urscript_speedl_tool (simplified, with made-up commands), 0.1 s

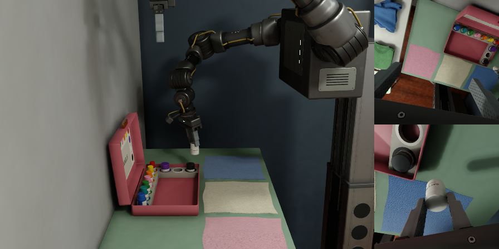R 15 599 1677, 17 98 9, -50 1 86, 33. L -78 106 1188, 0 100 0, -6 0 100, 110. Camera 723, -1 30 96, 100 2 0

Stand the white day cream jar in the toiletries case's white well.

right: speedl(in_tool([0.183, -0.038, -0.034, 0.06, 0.01, 0.07]), a=5)
right: rq_move(183)
left: speedl(in_tool([0.000, 0.000, 0.000, 0.00, 0.00, 0.00]), a=5)
left: rq_move(0)
